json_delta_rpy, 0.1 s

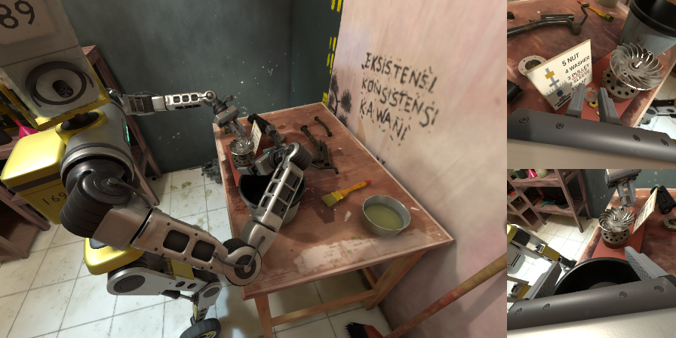R 427 -51 966, -26 79 -55, 95 31 0, 110. L 497 242 884, 32 -74 -59, -92 -40 0, 23. Base. Camera 212 -584 1474, 26 68 -69, 89 -44 -9

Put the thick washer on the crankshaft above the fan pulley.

{"left": {"position": {"x": -10.5, "y": -15.1, "z": 14.1}, "rotation": {"roll": 0.1, "pitch": 0.0, "yaw": -3.5}, "grip": 0.00}}
